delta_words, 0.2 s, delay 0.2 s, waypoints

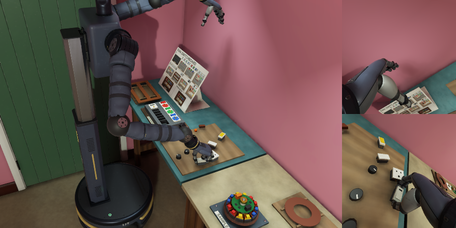R 184 1019 1065, 0 100 0, 97 0 23, 36, tips 15 21 124, 24 72 125, 6 72 125, -10 43 56, -22 42 51. L 237 482 1550, 0 100 0, -91 0 -41, 96, tips 15 12 123, 21 -106 124, 4 -106 125, -13 -107 122, -28 -104 102. Base. Camera 1853, 2 57 82, 100 -3 0

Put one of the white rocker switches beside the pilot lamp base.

R up 28 tipaway 0 close 16t502526493i499486497m500486496r500500500l501499500 L down 1 away 1 B500500500
